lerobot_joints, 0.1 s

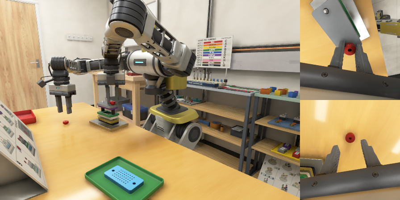R joints 82 35 -81 102 85 -96 -149, 436 -122 65, 0 0 -100, 57 -82 0, 45. L joints 115 19 -100 128 -72 74 168, 261 26 116, 0 0 -100, -90 44 0, 22. Torso joints 306. Base. Camera 530 752 290, -52 -82 -22, -84 54 0
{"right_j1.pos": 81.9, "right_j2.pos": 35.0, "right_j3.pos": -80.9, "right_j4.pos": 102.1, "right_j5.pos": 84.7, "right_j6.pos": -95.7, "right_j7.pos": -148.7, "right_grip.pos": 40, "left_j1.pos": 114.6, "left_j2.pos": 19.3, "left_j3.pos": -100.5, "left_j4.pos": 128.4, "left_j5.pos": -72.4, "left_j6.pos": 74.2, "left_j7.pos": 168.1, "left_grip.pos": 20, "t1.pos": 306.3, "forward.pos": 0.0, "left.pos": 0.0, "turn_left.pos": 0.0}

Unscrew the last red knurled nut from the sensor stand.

{"right_j1.pos": 81.9, "right_j2.pos": 35.0, "right_j3.pos": -80.9, "right_j4.pos": 102.1, "right_j5.pos": 84.7, "right_j6.pos": -95.7, "right_j7.pos": -148.7, "right_grip.pos": 40, "left_j1.pos": 114.3, "left_j2.pos": 19.5, "left_j3.pos": -100.3, "left_j4.pos": 128.3, "left_j5.pos": -72.5, "left_j6.pos": 74.5, "left_j7.pos": 165.6, "left_grip.pos": 0, "t1.pos": 306.3, "forward.pos": 0.0, "left.pos": 0.0, "turn_left.pos": 0.0}
